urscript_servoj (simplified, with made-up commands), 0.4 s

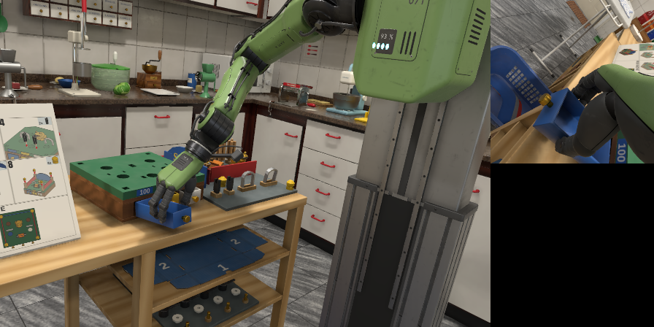R joints -50 62 120 -35 47, 276 -378 851, 1 -21 -98, 99 15 -2, 52, tips 15 14 125, 24 81 125, 6 81 125, -10 43 56. Torso joints 795. Base. Camera 777 290 1225, -71 -65 -28, -69 71 12
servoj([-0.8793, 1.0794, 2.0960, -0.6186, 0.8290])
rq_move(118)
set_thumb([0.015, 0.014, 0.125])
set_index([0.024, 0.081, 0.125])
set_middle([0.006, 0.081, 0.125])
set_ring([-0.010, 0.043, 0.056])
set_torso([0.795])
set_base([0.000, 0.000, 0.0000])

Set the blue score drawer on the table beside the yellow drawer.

servoj([-0.8836, 1.0947, 2.0821, -0.6051, 0.8436])
rq_move(156)
set_thumb([0.019, 0.052, 0.114])
set_index([0.022, 0.060, 0.122])
set_middle([0.005, 0.061, 0.119])
set_ring([-0.010, 0.042, 0.056])
set_base([0.000, 0.000, -0.0003])
